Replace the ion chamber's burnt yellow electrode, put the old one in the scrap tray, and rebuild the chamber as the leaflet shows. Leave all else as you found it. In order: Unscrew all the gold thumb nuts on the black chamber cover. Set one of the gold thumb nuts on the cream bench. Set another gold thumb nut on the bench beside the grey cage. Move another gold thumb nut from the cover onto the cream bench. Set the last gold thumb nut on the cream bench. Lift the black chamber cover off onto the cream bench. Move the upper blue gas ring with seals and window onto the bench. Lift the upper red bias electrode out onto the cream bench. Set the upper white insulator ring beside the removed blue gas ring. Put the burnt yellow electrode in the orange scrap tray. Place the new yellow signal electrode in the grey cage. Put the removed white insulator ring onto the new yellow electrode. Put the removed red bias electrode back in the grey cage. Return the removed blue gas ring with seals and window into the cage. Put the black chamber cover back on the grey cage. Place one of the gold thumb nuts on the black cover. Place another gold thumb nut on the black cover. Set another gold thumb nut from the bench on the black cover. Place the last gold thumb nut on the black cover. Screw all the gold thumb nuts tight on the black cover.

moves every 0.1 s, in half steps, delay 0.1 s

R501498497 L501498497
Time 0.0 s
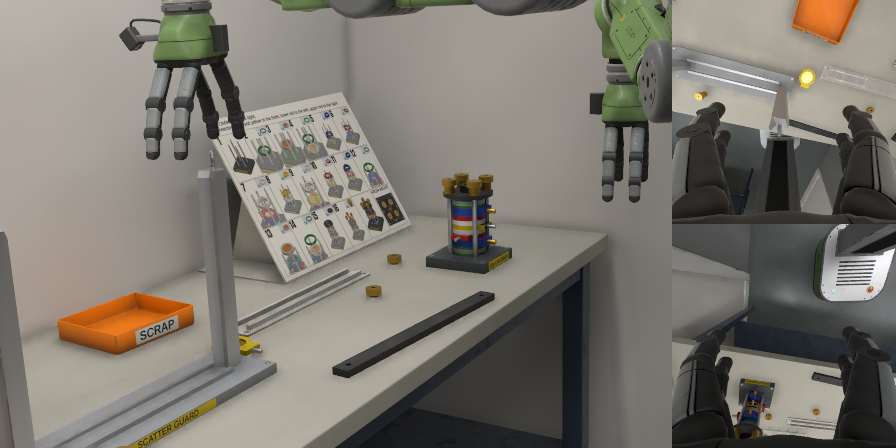C514 R601578613500600500464500407126t518426647i518574647m482574647r482426647e598533538 L453544549500600500536500593126t518574647i518426647m482426647r482574647e508497498

hold
Re501498502 Le498510501
hold
Le498514501
Re499518504 Le500504500
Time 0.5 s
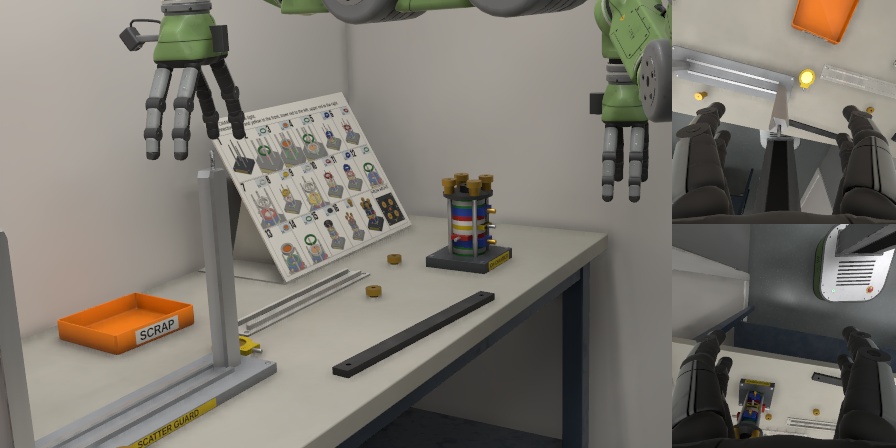C514 R601578614500600500464500407126t518426647i518574647m482574647r482426647e598532538 L452544549500600500536500593126t518574647i518426647m482426647r482574647e508498498

hold
hold
R484496489500492500500 L503478495
R462490481500484500500 L505458490
R442484471500474500500 L510446467501500504500
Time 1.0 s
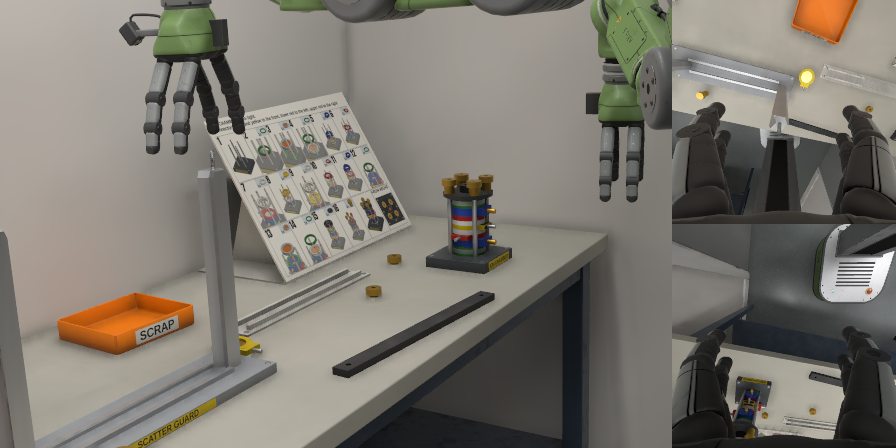C514 R597577612500600500470500405126t518426647i518574647m482574647r482426647e598534537 L453539549500600500536500593126t518574647i518426647m482426647r482574647e508496498

R425482464500466500500 L516448440502500508500
R417484458501464502500 L524470419503500510500
R417484458501464502500 L530496404503500510500
R501498497500500500500 L503498497500500500500
hold
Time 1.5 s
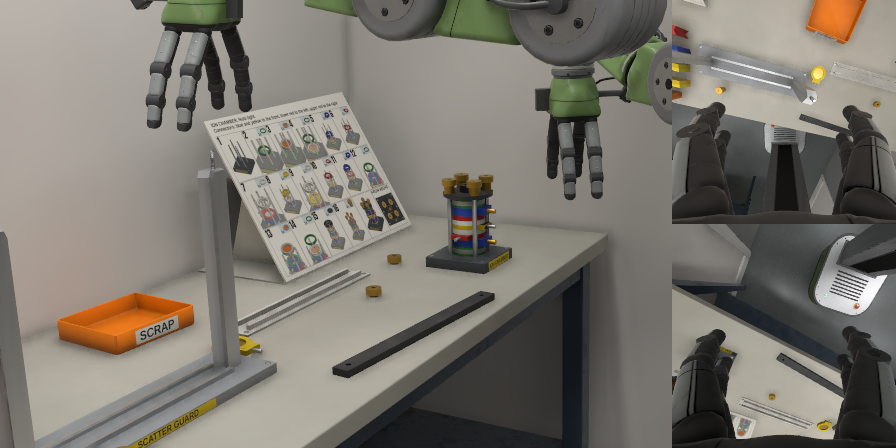C514 R582574604501600501492501400126t518426647i518574647m482574647r482426647e600533533 L457533535493600504536499593126t518574647i518426647m482426647r482574647e515501488

hold
L499504504
hold
hold
R492496494502496499500 L508498479503500501500
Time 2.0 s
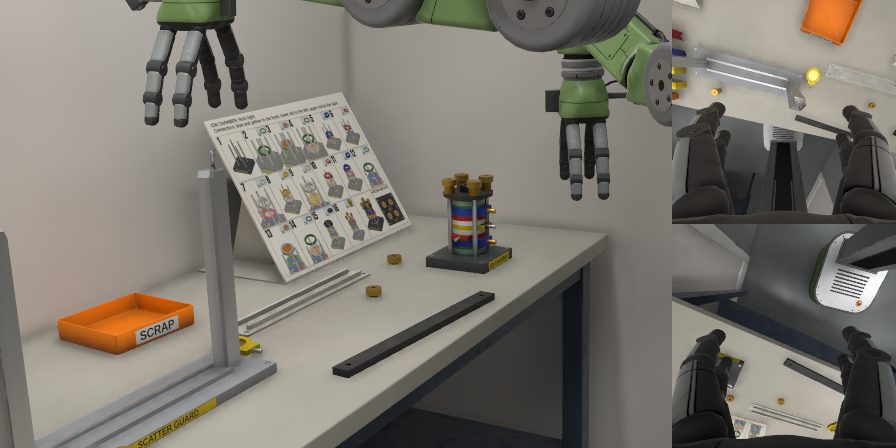C514 R584575606501600500489500401126t518426647i518574647m482574647r482426647e599533533 L455533539495600502536500593126t518574647i518426647m482426647r482574647e513499491

R471496501500490500500 L513500462501500504500
R442494510500482500500 L519506441502500508500
R418492514501474502500 L524510419503500510500
R405490512501470502500 L528512405503500510500
R401488505501468502500 L530512400503500510500
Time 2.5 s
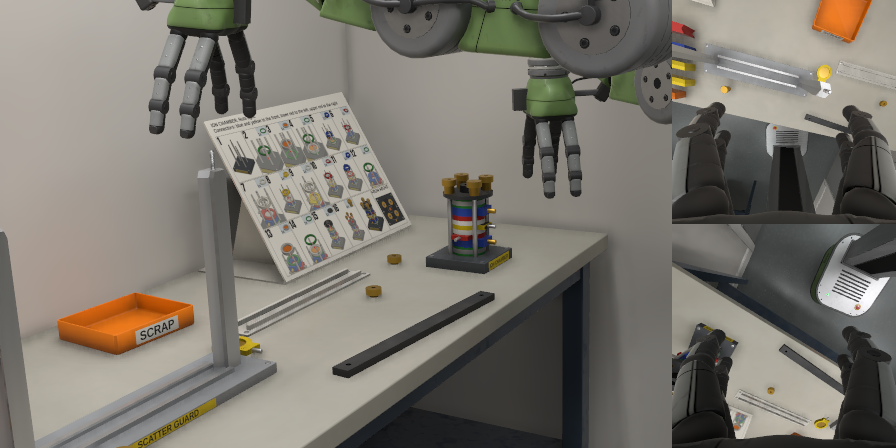C514 R567573609501600500508500400126t518426647i518574647m482574647r482426647e597532542 L460534522487599506536499593126t518574647i518426647m482426647r482574647e524508477

R400488497501466502500 L529512396504500511500
R400488489501464502500 L529512396504500511500
R403488481501464502500 L530512398501500510500
R410488475499466503500 L528514398501498510500
R416488469499466503500 L528514398503498510500
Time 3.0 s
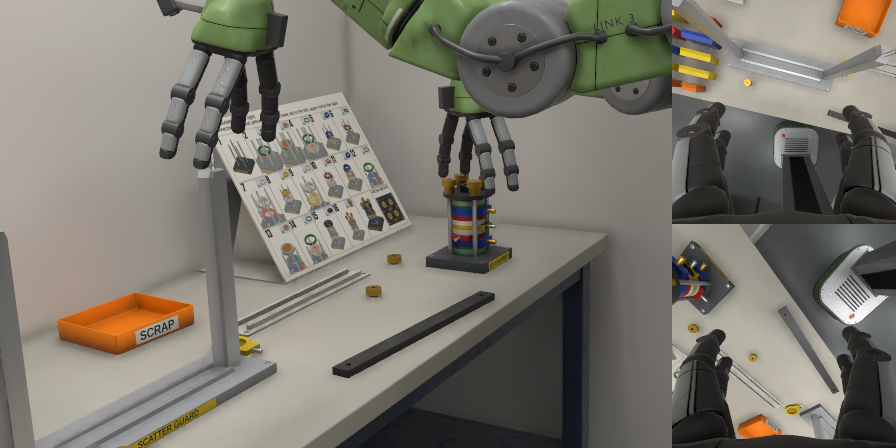C514 R540571606502600500540500408126t518426647i518574647m482574647r482426647e588530551 L467537494475596510536499593126t518574647i518426647m482426647r482574647e541519459

R422490462501464502500 L530514400503500510500
R429490456501464504500 L530514400501500510500
R433488450499464504500e487498500 L530514398501500510500e557534469
R435488443499466503500 L530512398503500510500
R502498499500500500500 L502500499500500500500
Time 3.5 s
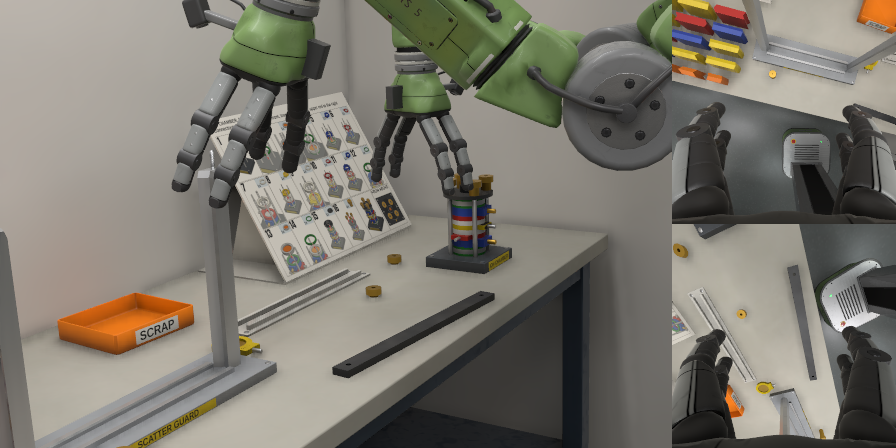C514 R520568594501600501568500426126t518426647i518574647m482574647r482426647e580528552 L475541467465593514536499593126t518574647i518426647m482426647r482574647e557529449

L489494544
hold
hold
hold
R502498493 L502498493
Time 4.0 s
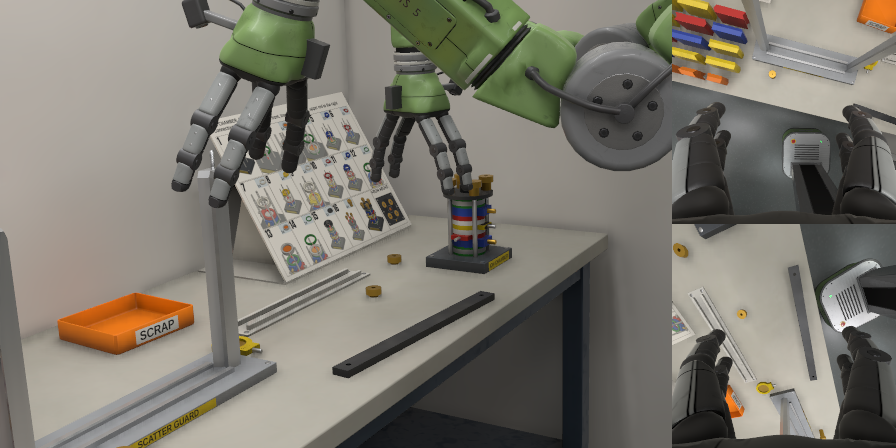C514 R523569598501600501563500422126t518426647i518574647m482574647r482426647e582529553 L473540473467594513536499593126t518574647i518426647m482426647r482574647e554527450

R490496482500494500500 L494494483501496504500e505490496
R476496470500486500500 L486490475502494506500e505486496
R460494454500476500500 L481488468502492506500e499490496
R447494442500470500500 L479486463502490506500e495494497
R441490435501466502500 L477484461502488508500e493498498
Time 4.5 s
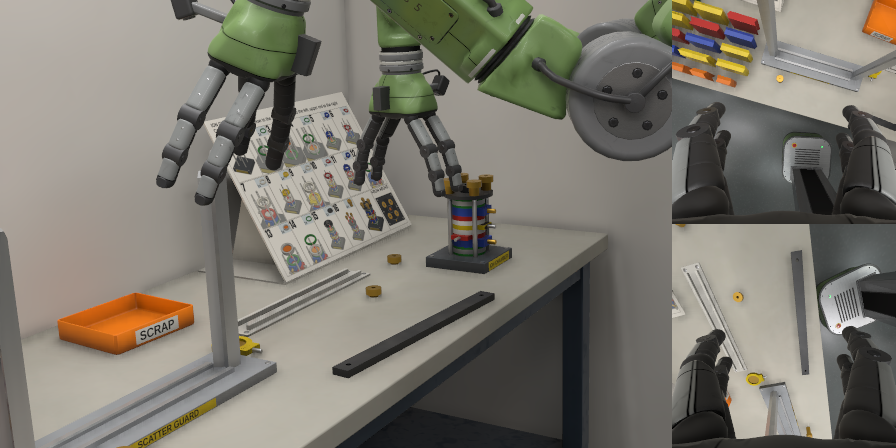C514 R515568588501600501575500434126t518426647i518574647m482574647r482426647e579527551 L469537466463592513531499595126t518574647i518426647m482426647r482574647e554524450

R440490431499466503500 L477484461501490508500e491500497
R442488431498466501500 L479484463501490508500e489502497
R445490434498468501500 L479484463501490508500e487502498
R456492449499474503500 L482486466501490508500e489500497
R470494466499482503500 L484488471500492506500
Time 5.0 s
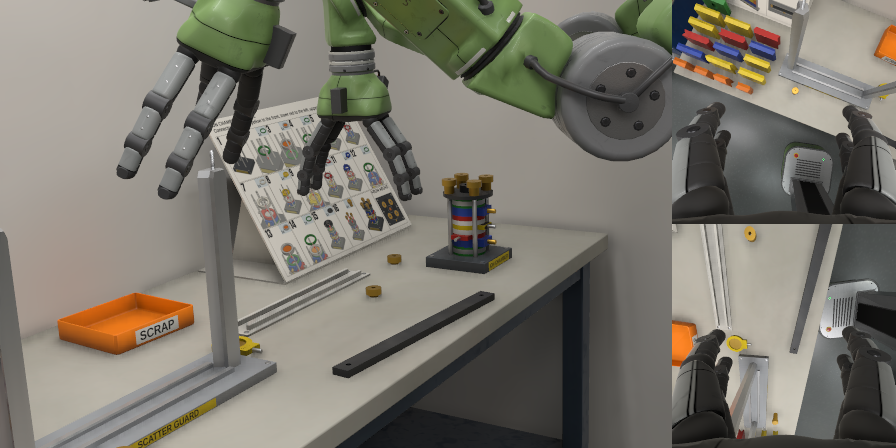C514 R499566571500600501591500459126t518426647i518574647m482574647r482426647e570524549 L462533456455589510521500598126t518574647i518426647m482426647r482574647e551525449

R486496482 L493492484
R498498494498498501500 L501496496501498502500
hold
hold
hold
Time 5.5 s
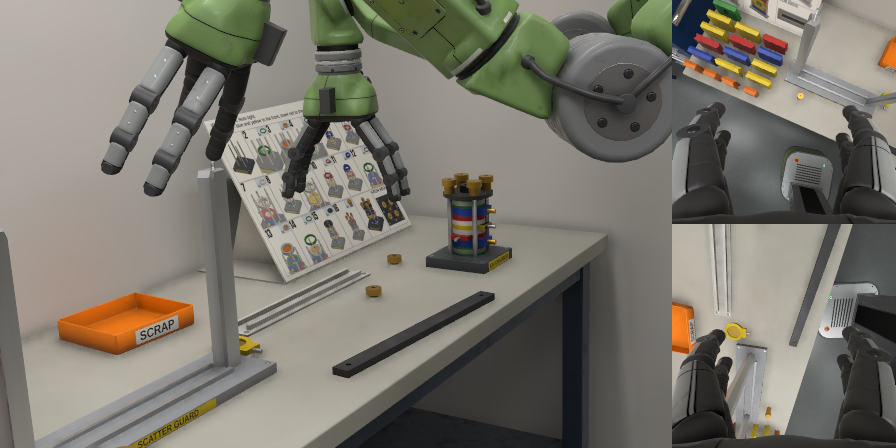C514 R497565569500600500593500462126t518426647i518574647m482574647r482426647e568524549 L461532454454588509519500598126t518574647i518426647m482426647r482574647e550525448

hold
hold
R504498501 L504498501
L504498501
hold
R502498499
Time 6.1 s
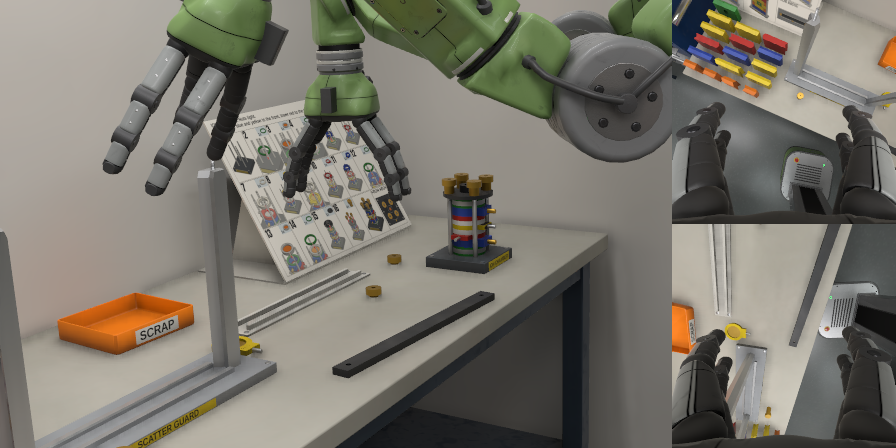C514 R497565569500600500593500462126t518426647i518574647m482574647r482426647e568524549 L461532454454588509519500598126t518574647i518426647m482426647r482574647e551525448

hold
B500498499
B500491497
B501482493
B501472489
B501463486
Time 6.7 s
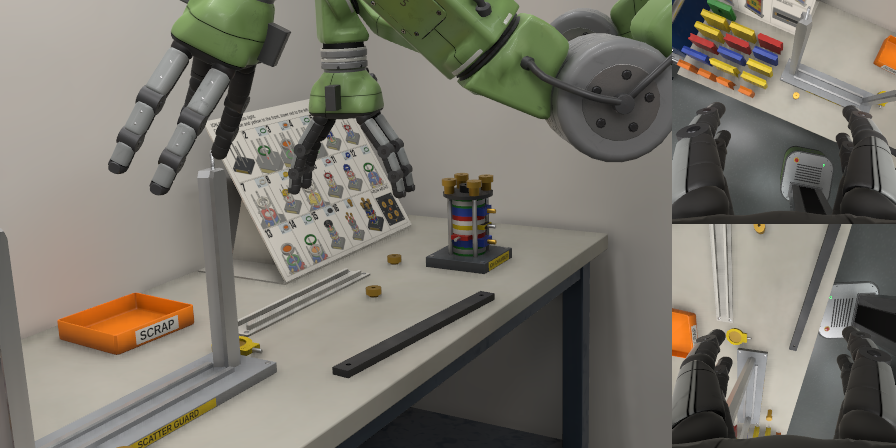C514 R500565576500600500592500460126t518426647i518574647m482574647r482426647e572524556 L462533462454588511521499598126t518574647i518426647m482426647r482574647e552525456

B502455483
B502449481
B502445479
B501442477
B501439476
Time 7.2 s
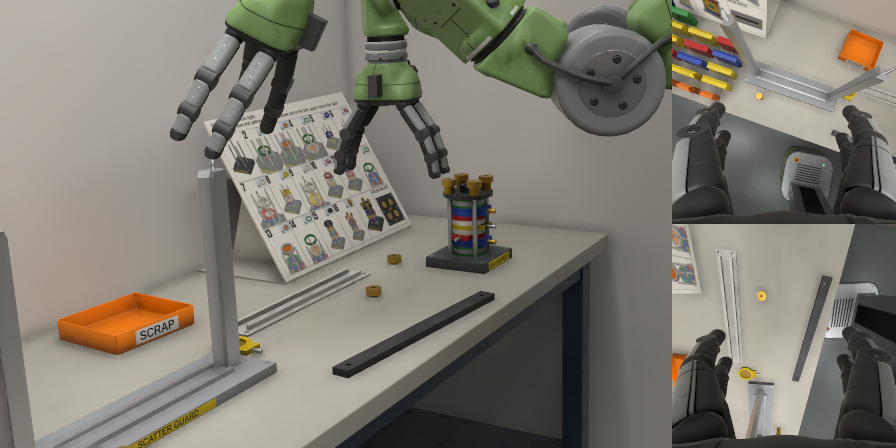C514 R517565611500600500589500454126t518426647i518574647m482574647r482426647e587524584 L471533501455588514528500596126t518574647i518426647m482426647r482574647e560525486

B502438477
B502440477
B501443478
B501447480
B502453482
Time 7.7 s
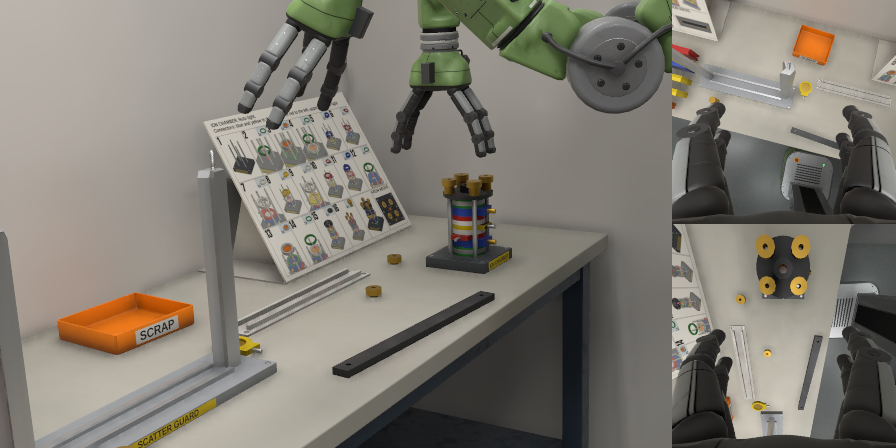C514 R540565648500600499584500446126t518426647i518574647m482574647r482426647e607524615 L484532542456588517536500593126t518574647i518426647m482426647r482574647e571525519

B502460484
B501468487
B501477491
B501486495
hold
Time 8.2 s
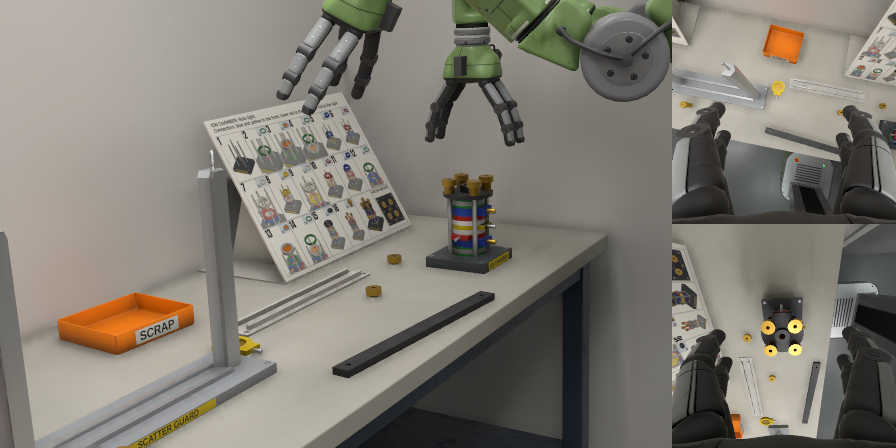C514 R552565666500600499582500443126t518426647i518574647m482574647r482426647e617524630 L492532562457588519540500592126t518574647i518426647m482426647r482574647e578525536

hold
R499506496t500501500i500499500m500499500r500501500 B500500500
R502516499t500507500i500494500m500494500r500506500
R504522505t500512500i500488500m500488500r500512500
R504524507t500511500i500489500m500489500r500511500
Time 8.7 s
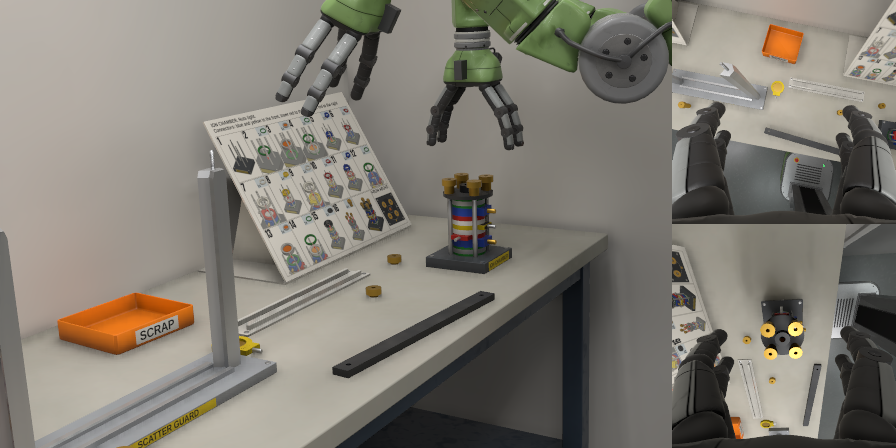C514 R552568665500600500582500443119t518433647i518567647m482567647r482433647e618526630 L491533561457588519540500591126t518574647i518426647m482426647r482574647e578525536

R504522507t500509499i500489499m500489499r500511499
R503520503t500506500i500489500m500489500r500511500
R501520502t500505500i500489500m500489500r500511500
R501520502t500505500i500488500m500488500r500512500
R503520501t500507500i500489500m500489500r500511500
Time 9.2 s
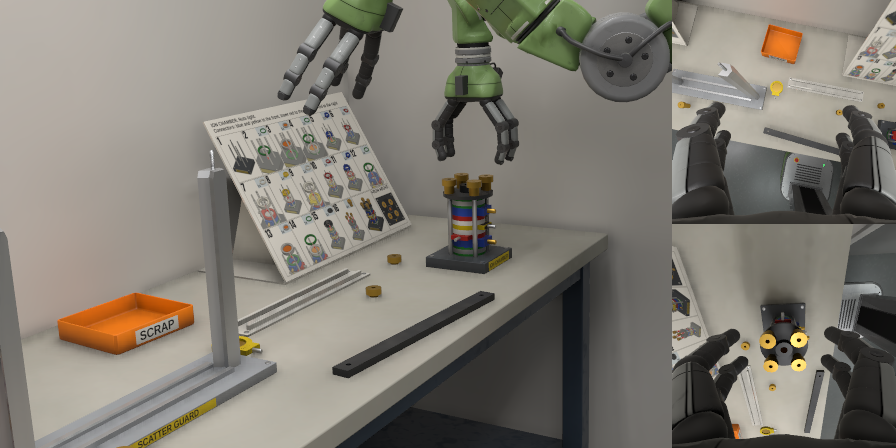C514 R552574667500600500582500443090t518444647i518550647m482550647r482450647e618529630 L492532562457588519540500591126t518574647i518426647m482426647r482574647e578525536

R503518501t500508500i500489500m500489500r500511500
R503510503t500508500i500495500m500495500r500505500
R503504501t500509500i500495500m500495500r500505500
Rt500509500i500497500m500497500r500503500
Rt500501500i500494499m500494499r500506499
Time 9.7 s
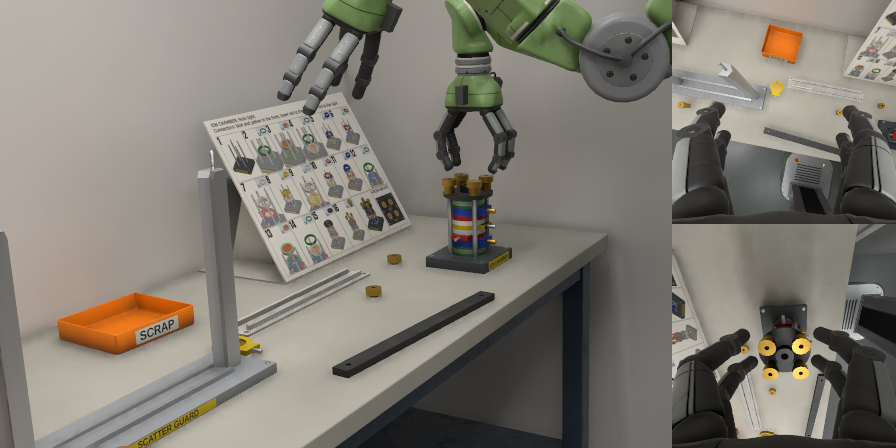C514 R552577667500600500582500443067t518457647i518540647m482540647r482460647e618530630 L492532562457588519540500591126t518574647i518426647m482426647r482574647e578525536

Rt500514498i500474495m500474495r500526495
Rt500503500i500499500m500499500r500501500
Ri500505501m500505501r500495501
R504508501
R504516501
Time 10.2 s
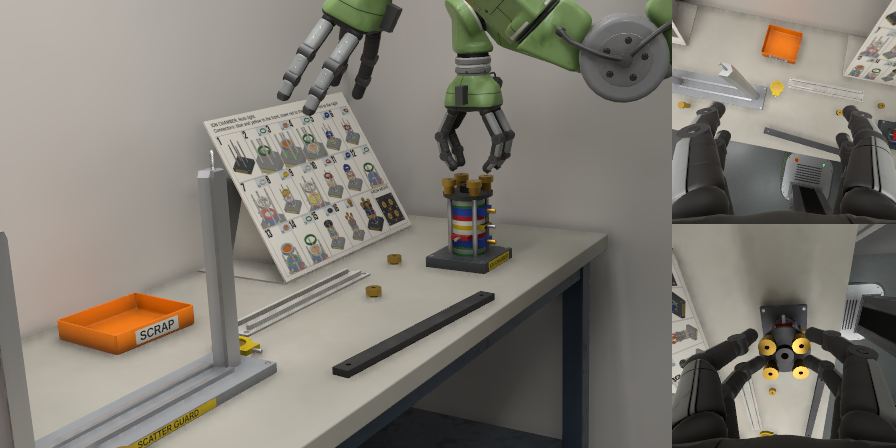C514 R552578667500600500582500443058t518462647i518536647m482536647r482464647e618530630 L492532561457588519540500591126t518574647i518426647m482426647r482574647e578525536

R503520501
R504518499
R503510484502500499500
R503506465
R498500448
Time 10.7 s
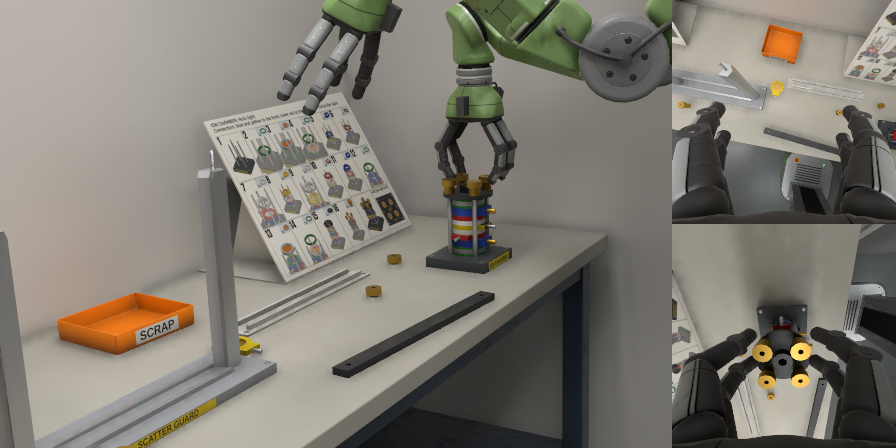C514 R552582664500600501582500443060t519462647i518538647m482538647r482461647e620532628 L492533562457588519540500591126t518574647i518426647m482426647r482574647e578525536

R491498442
R469500451t498506500
R456500468t498515500
R470498497t498516499r500508500
R495496531t499510499r500508500
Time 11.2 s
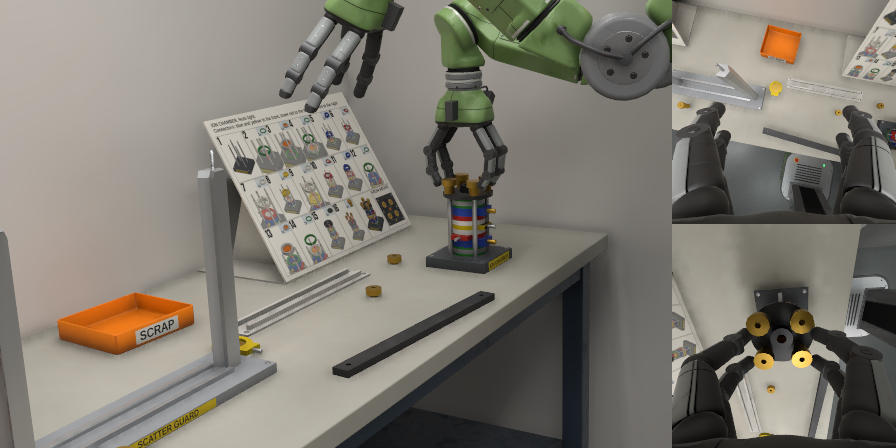C514 R546582659501600501582500442059t519463647i518538647m482541647r482460647e615532628 L492532562457588519540500592126t518574647i518426647m482426647r482574647e578525536

R509496558t500501500r500503500
R517498570t500497501m500492500r500500499
R534498558t501496500m500487499
R542500524t500497500i500486499m500489499r500499500
R529500484i500494499m500496499
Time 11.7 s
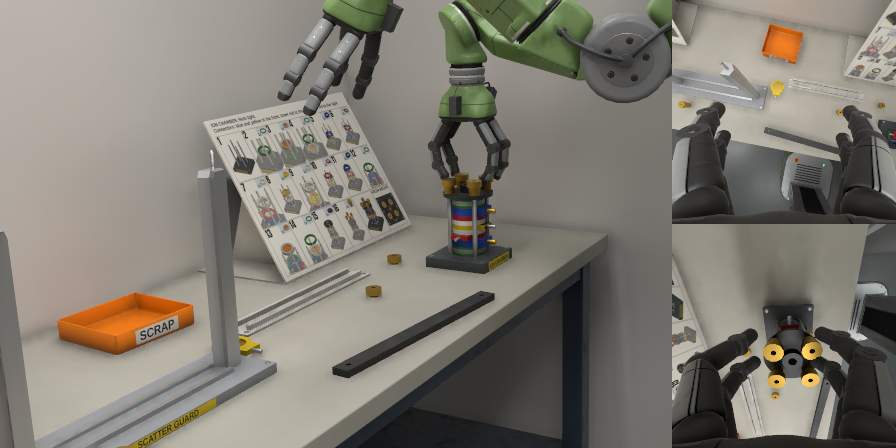C514 R552582668500600500582500442061t519462647i518539647m482542647r482462646e618532630 L492532562457588519540500591126t518574647i518426647m482426647r482574647e578525536

R507498458i500499500m500493500
R496498436m500496500
R489498434m500500501
R469498451t499506499m500502500
R455498471t498515499
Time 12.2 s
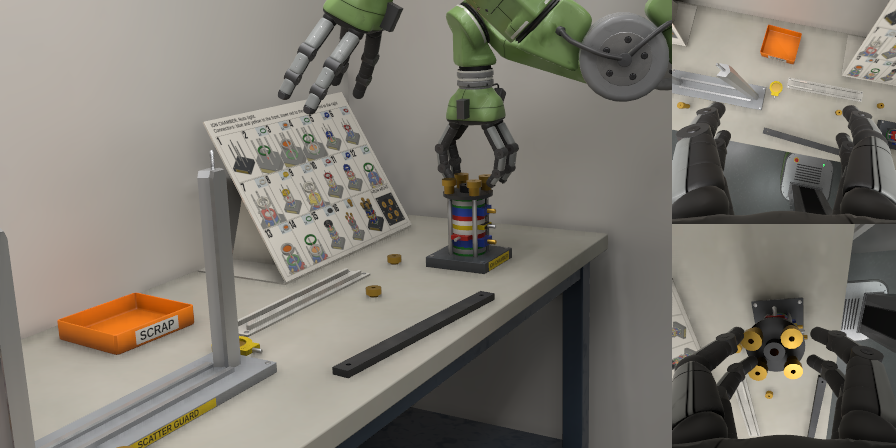C514 R550582660500600502581501441072t520450647i518538647m482536647r482454647e619533627 L492532563457588519541500591126t518574647i518426647m482426647r482574647e578525536

R470498499t498517499r500510499
R495496531r500509499
R510498558t500500501r500502500
R517498572t500497501m500492500
R532498559t501496501i500492500m500487500
